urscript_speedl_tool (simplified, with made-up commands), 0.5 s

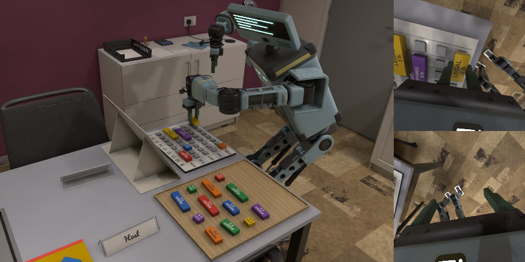R 128 715 2004, 1 100 -1, 16 1 99, 110. L 15 887 1678, 0 100 0, 82 0 57, 30. Base. Camera 945, 2 50 87, 100 -4 0

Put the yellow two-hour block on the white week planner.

right: speedl(in_tool([0.000, 0.000, 0.000, 0.00, 0.00, 0.00]), a=5)
right: rq_move(0)
left: speedl(in_tool([0.000, -0.002, 0.035, 0.00, 0.00, 0.00]), a=5)
left: rq_move(209)
set_base([0.000, 0.000, 0.000])
